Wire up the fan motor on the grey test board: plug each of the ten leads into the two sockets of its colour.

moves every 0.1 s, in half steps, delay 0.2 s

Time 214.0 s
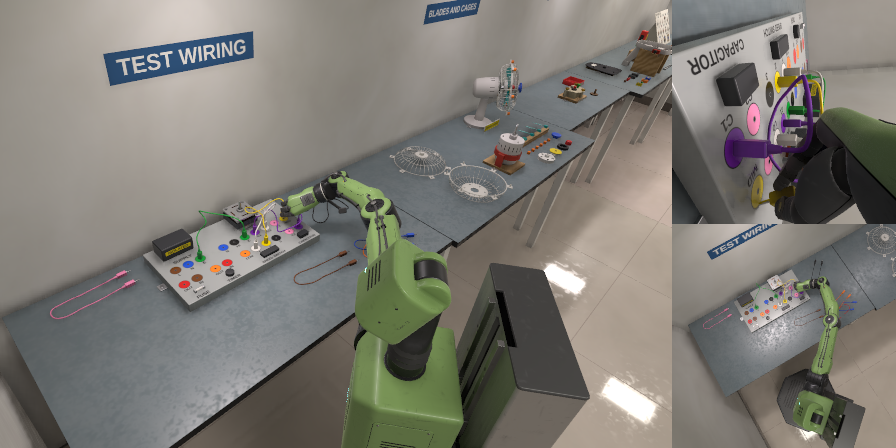C538 R473727557441566547432493427000t509538623i518556625m507545562r490544555e542677490

R500490500i493491496
R500486498500498500500t508511497i499487495
R500486498
R500490500500498500500
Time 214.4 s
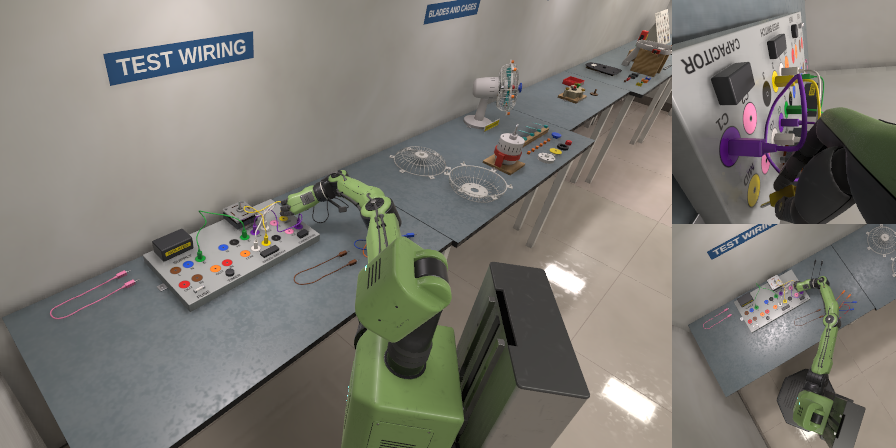C538 R473725557441566547433493427000t508537623i516557626m507545562r490544555e542676490

hold
hold
hold
R505476495492498498500
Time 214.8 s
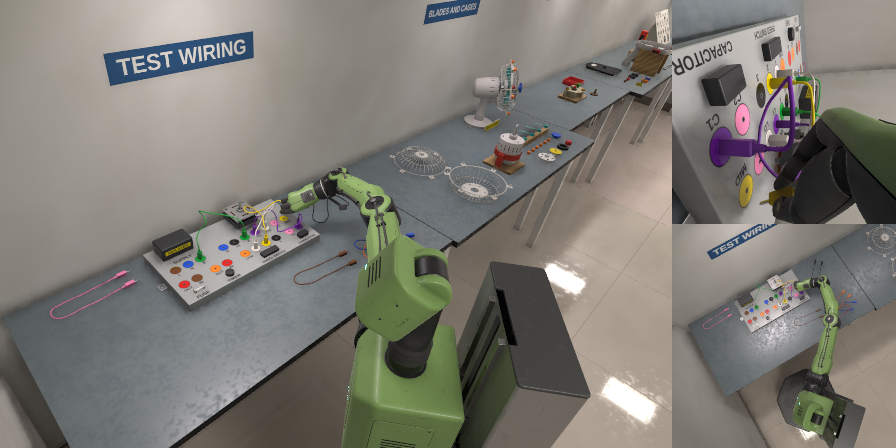C538 R473724557441566547433493426000t510537624i517557626m507545562r490544555e542675490

R513452491484496496500
R523434483473498491500
R533428473460500486500
R543442461451502482500t506514495i502485494
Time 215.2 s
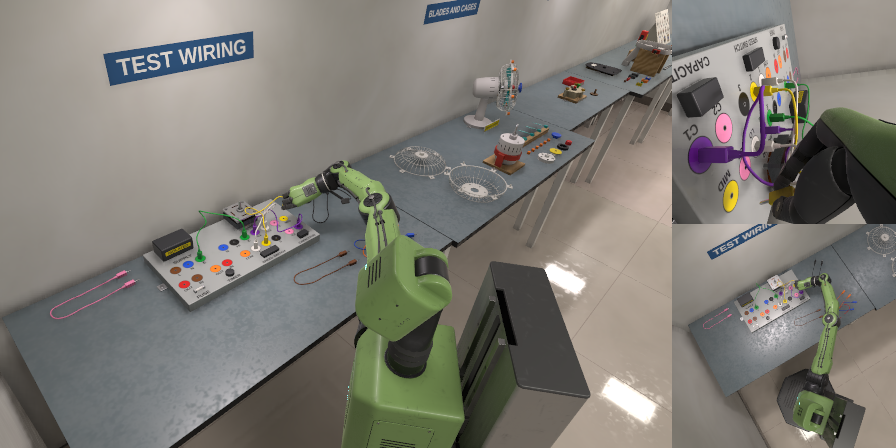C538 R475717556442571540434488425000t510536624i517557626m507545562r490544555e540672490

R548464456448504479500t506517494i502482493
R545482451449506475500t507520493i503479491
R542494448449506471500t507522492i504477490
R538502448450504469500t507525490i505475488
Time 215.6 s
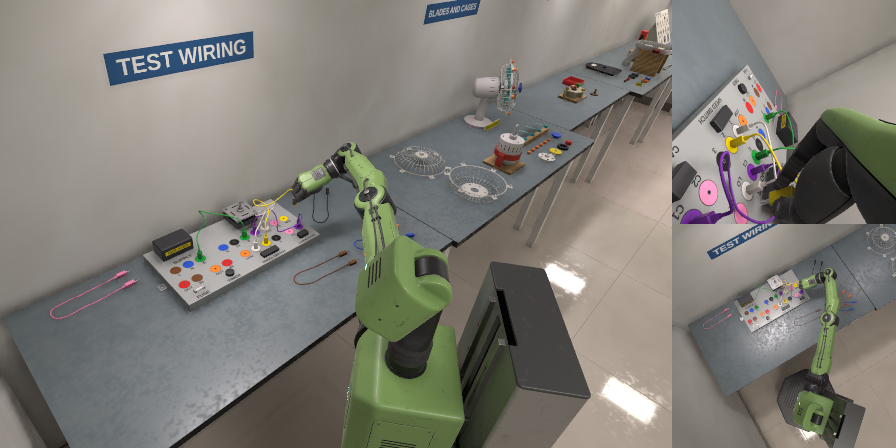C538 R485707546454588512430472435000t510537624i516557626m507545562r490544555e537667490

R536506447450504467500t508527488i506472486
R534510453453506466500t508524491i505476489
R535514457455510464500t508526490i505474488
R536520464460512461500t508524491i505476489
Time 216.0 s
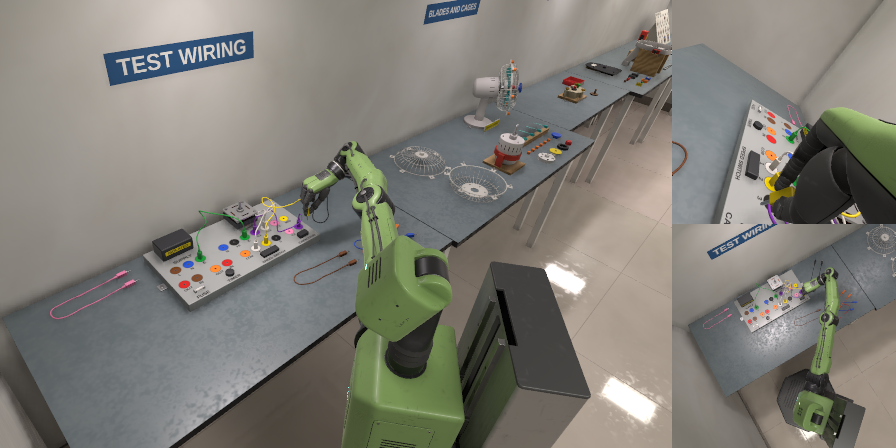C538 R495708534476595479420468449000t510537624i516556625m507545562r490544555e536668490

R540526471463516460500t507516495i503483494
R547540479465520458500t506513496i502486495
R554554482469522457500
R563568477472516462500t506514496
